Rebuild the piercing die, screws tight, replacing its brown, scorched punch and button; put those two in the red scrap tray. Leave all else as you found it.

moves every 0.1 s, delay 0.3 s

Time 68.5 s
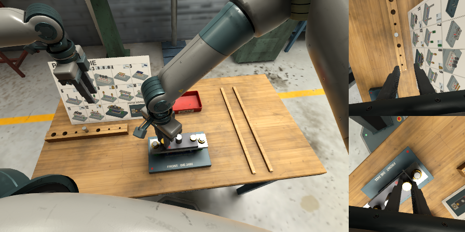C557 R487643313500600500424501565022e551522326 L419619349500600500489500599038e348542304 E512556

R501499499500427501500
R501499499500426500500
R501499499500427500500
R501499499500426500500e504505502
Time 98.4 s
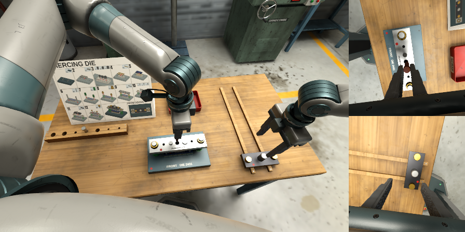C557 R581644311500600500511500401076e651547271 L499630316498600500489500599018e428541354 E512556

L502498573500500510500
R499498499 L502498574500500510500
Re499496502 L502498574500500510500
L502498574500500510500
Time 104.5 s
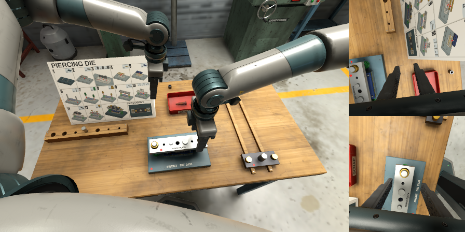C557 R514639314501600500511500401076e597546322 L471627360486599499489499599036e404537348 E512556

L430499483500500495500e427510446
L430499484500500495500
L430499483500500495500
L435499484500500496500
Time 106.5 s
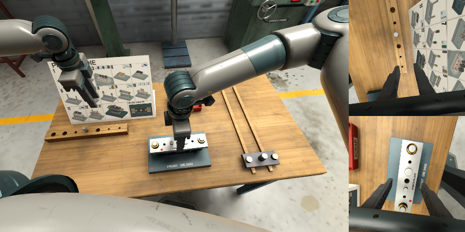C557 R500640315500600500511500401076e581549328 L419626349500600499489501599036e348545304 E512556

R502512499
R503524499
R503532498
R502529498
R501519499
hold
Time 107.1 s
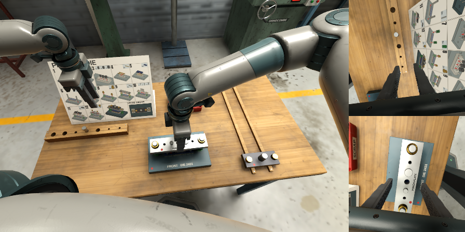C557 R501643315500600500511500401076e581551328 L419626349500600499489501599036e348545304 E512556

hold
R501500498500500500460
R501500498500500500460
R501500498500500500460
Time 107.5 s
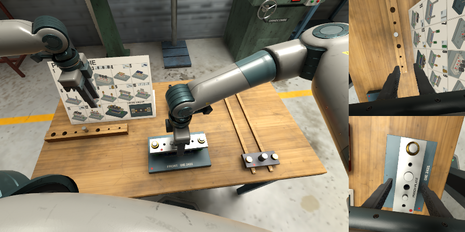C557 R501651315500600500511500401076e580557328 L419626349500600499489501599036e348545304 E512556

R501500498500500500490
R501499498500500500490
R501493498500500500490
R501486499
R501477499
R500469499
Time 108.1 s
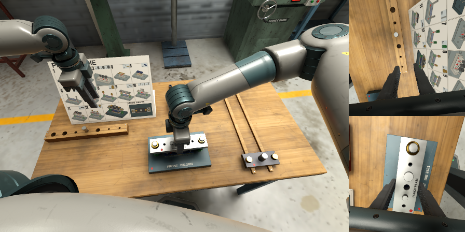C557 R501651315500600500511500401058e580557328 L419626349500600499489501599036e348545304 E512556

R500466498e502473500
R500463498
R501471499
hold
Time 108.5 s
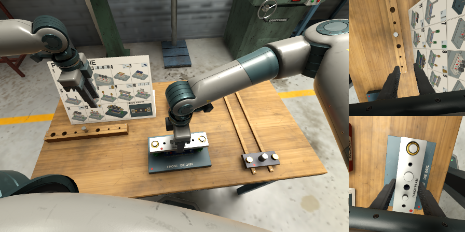C557 R501647315500600500511500401058e581554327 L419626348500600499489501599036e348545303 E512556

R501491499
hold
hold
R501484498
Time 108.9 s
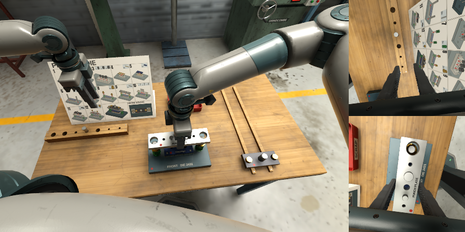C557 R501639315500600500511500401058e581548327 L419626349500600499489501599036e348545304 E512556

R503473499
R513466501
R527468504
R545478507
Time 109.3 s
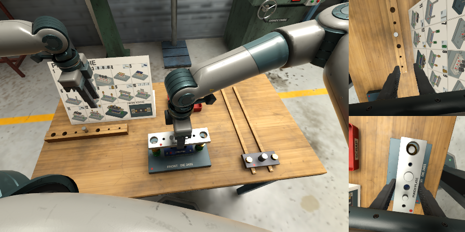C557 R501638315500600500511500401058e581548327 L419626348500600499489501599036e348545304 E512556

R559487510
R568493512e567496471
R571496512e568497466
R571498513e564498463
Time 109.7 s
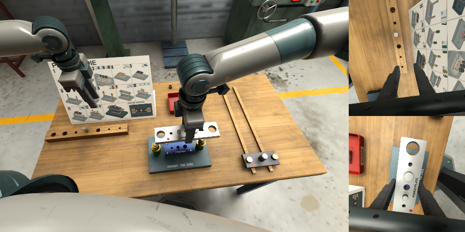C557 R510630317500600500511500401058e590542324 L419626348500600499489501599036e348545304 E512556

R570501512e562497460
R569507512e557501459
R568514512
R565524511
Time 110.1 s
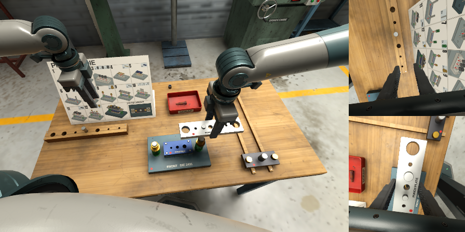C557 R532630321500600500511500401058e611541314 L418626348500600499489501599036e347545304 E512556

R561533510
R555541509
R552545508e524526475
R547547508e520524477
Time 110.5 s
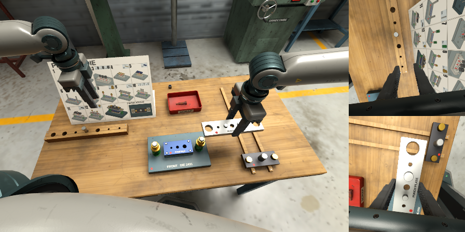C557 R554637326500600500512500401058e629544301 L418626349500600499489501599036e347545304 E512556

R543548507e514524482
R531546505e508523489
R519542502e502522496
R508533500e497518502
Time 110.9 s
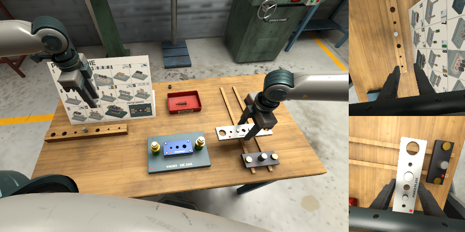C557 R570653329500600500511500401058e639553291 L418626349500600499489501599036e347545304 E512556

R502522499
R499510499
hold
hold
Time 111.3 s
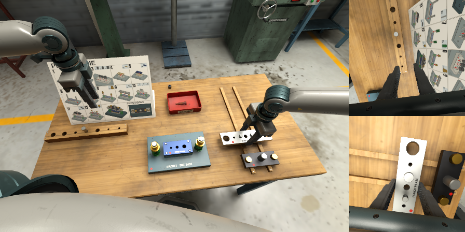C557 R577668330500600500511500401058e640561288 L418626349500600499489501599036e347545304 E512556

hold
hold
R500501499500500500518
hold
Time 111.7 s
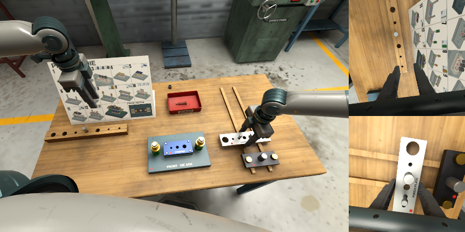C557 R577671330500600500511500401058e640563288 L418626349500600499489501599036e347545304 E512556

hold
hold
R501498498
R501488498
R499475498
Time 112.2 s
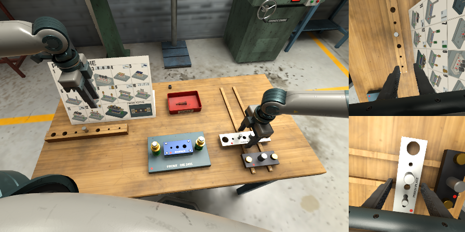C557 R577671331500600500511500401076e640564289 L418626349500600499489501599036e347545304 E512556

R490463496
R479458494
R461459491e485481520
R448464489e476483530
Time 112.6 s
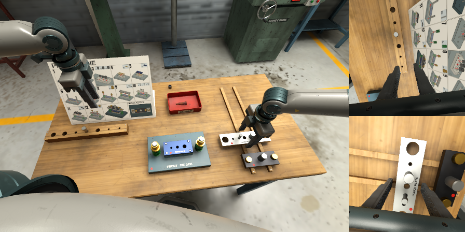C557 R577668330500600500511500401076e640562288 L418626349500600499489501599036e347545304 E512556

R439468487e466486538
R435469486e462488540
R434470485e456487541
R433470485
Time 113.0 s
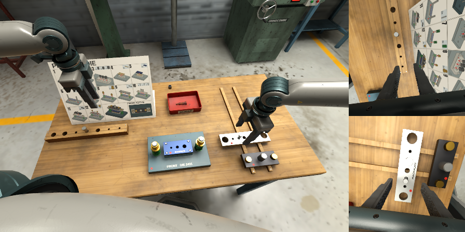C557 R567656328500600500511500401076e637556293 L418626349500600499489501599036e347545304 E512556

R432473484
R431477484
R430482484
R429487484e434498535
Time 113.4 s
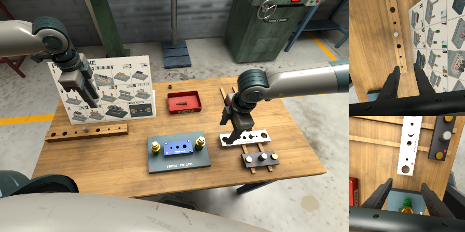C557 R546646324501600500511500401076e624552306 L418626349500600499489501599036e347545304 E512556

R430492484e432501531 Le501499502
R434497485e433502527
R445507487
R459520490
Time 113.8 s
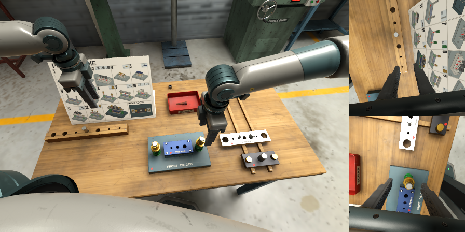C557 R523639320501600500511500401076e604550319 L418626349500600499489501599036e348545304 E512556

R476530493
R489532496
R497524498
hold
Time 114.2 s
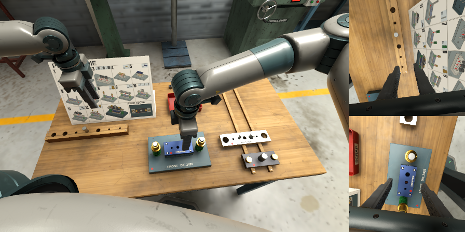C557 R504641316501600500511500401076e585552327 L419627349500600499489501599036e348545304 E512556

hold
hold
hold
hold
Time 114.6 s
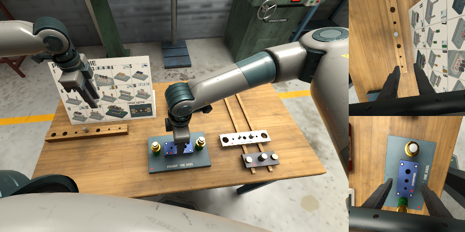C557 R501650315500600500511500401076e581559327 L419626349500600499489501599036e348544304 E512556

hold
hold
R502499499
hold
hold
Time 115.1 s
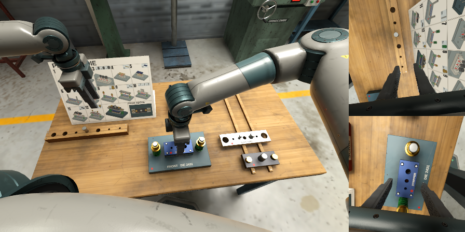C557 R501650315500600500511500401076e581559327 L419626349500600499489501599036e348545304 E512556

hold
R501512499
R500524499
R500532498
R500529499
R501519499
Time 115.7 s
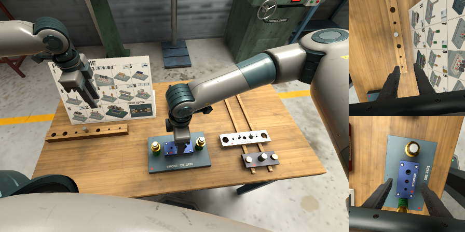C557 R501652315500600500511500401076e581560327 L419626349500600499489501599036e348544304 E512556

hold
hold
R500500499500500500460
R500500499500500500460
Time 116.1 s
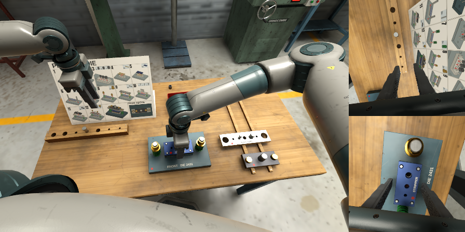C557 R501661315500600500511500401076e581567327 L419626349500600499489501599036e348544304 E512556

R500499499500500500460
R501499499501500500490
R501498499500500500490
R501491499500500500490
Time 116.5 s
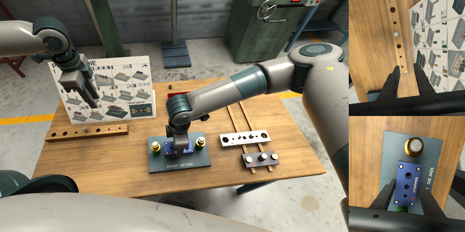C557 R501661315500600500511500401058e580568327 L419626349500600499489501599036e348545304 E512556

R501482499
R500471499
R500466499e502473503
R501472498e502478502
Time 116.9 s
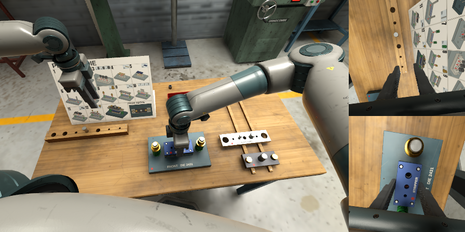C557 R501660315500600499511499401058e581567327 L419626349500600499489501599036e348544304 E512556

R501482498
hold
hold
hold
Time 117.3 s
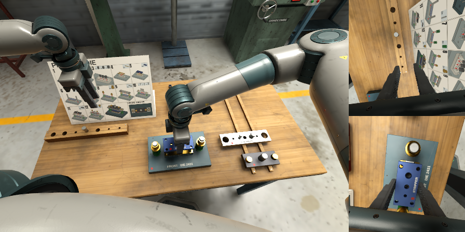C557 R501651315500600500511500401058e581560327 L419626349500600499489501599036e348544304 E512556

R501487499
R502475499
R508464503
R516463507
R531472515
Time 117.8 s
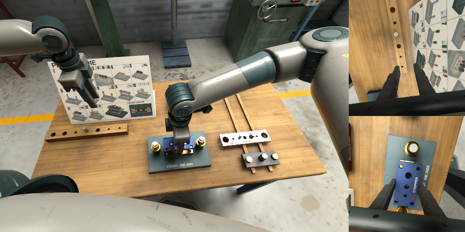C557 R501649315500600500511500401058e581559327 L419626349500600499489501599036e348544304 E512556

R544484521
R556494527e557493479
R562499530e558494475 Le501499502
R564501531e557495473
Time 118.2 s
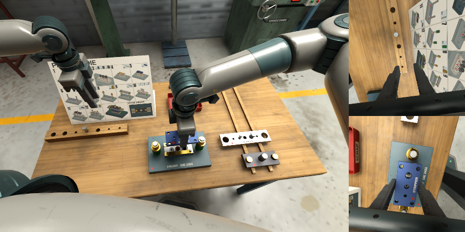C557 R505639317500600500511500401058e587551326 L419626349500600499489501599036e348544304 E512556

R564502531e552498472
R564507531e547501472
R564511530e545505471
R563516531e539508473
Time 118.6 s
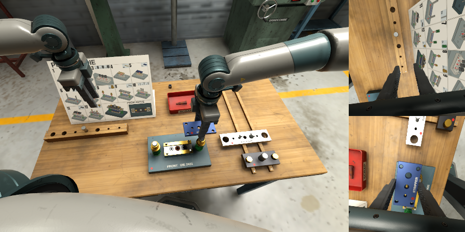C557 R523638327500600499511499401058e605549318 L419625349500600499489501599036e347544304 E512556

R562520530e535511474
R561524530e527512478
R560527529e523514480
R559527529e521514481
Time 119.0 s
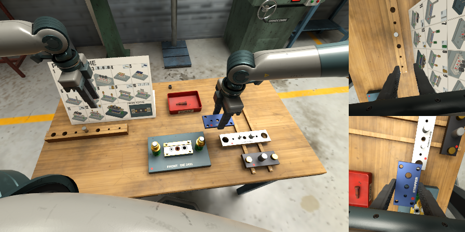C557 R544642337500600499511499401058e620550309 L418626349500600499489501599036e347544304 E512556

R558527528e516515484
R555529526e513515487 Le502501503
R548529523
R535533516
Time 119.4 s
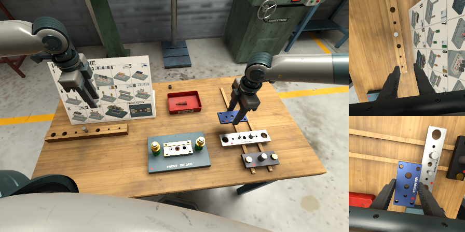C557 R563651347500600499511499401058e629555302 L418626349500600499489501599036e347544304 E512556

R521533509501500500500
R509530504
R502524500
R500513499
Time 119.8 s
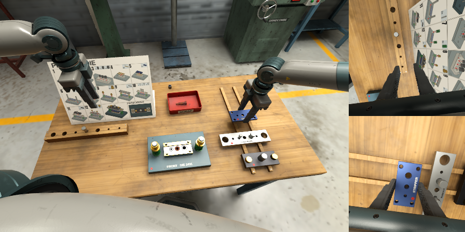C557 R579661355500600499511499401058e632560298 L418626349500600499489501599036e347544304 E512556

R499505498
hold
R500499499
hold
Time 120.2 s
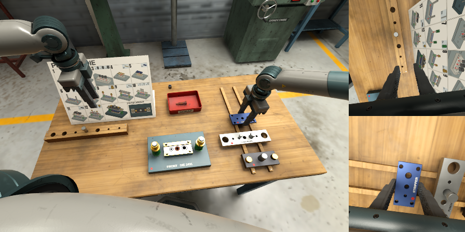C557 R582671357500600500511500401058e631565298 L418626349500600499489501599036e347544304 E512556

hold
R500500499500500500518
hold
hold
hold
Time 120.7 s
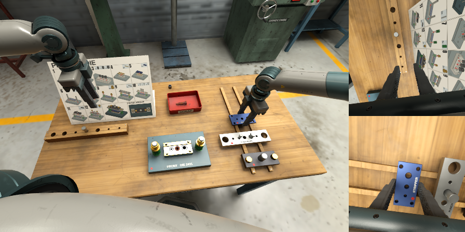C557 R582671357500600500511500401058e631565298 L418626349500600499489501599036e347544304 E512556

R501494498
R501483498
R497471497
R490462494
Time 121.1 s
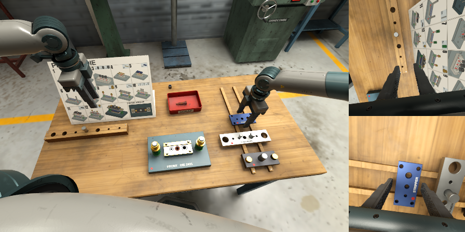C557 R582671357500600500511500401076e631566299 L418626349500600499489501599036e347544304 E512556

R477461487
R464466480e495479507
R453472474
R446475471
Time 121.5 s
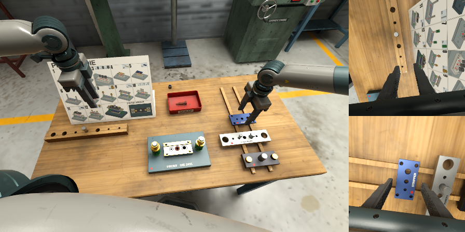C557 R580662356500600500511500401076e632562298 L418626349500600499489501599036e347544304 E512556

R443476469
R442476469
R442477468
R442477468
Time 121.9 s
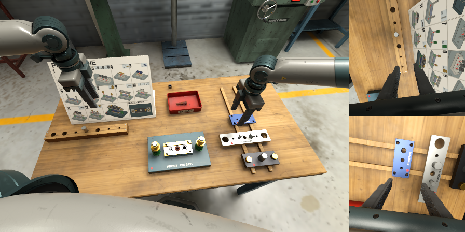C557 R565653348501600500511500401076e630556301 L418626349500600499489501599036e347544304 E512556

R442478467e467490525
R441478468e461490527
R441481467e458492527
R440484467e455496527
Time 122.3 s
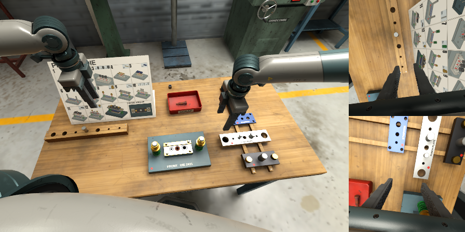C557 R546646339501600500511500401076e622553308 L418626349500600499489501599036e347544304 E512556

R440489466e449497527
R440491467
R441495467
R445499469
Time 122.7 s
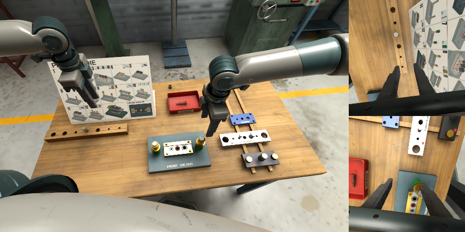C557 R526640328501600500511500401076e609550317 L418626349500600499489501599036e348544304 E512556

R455509475500500501500
R469523482
R483534489
R493537494
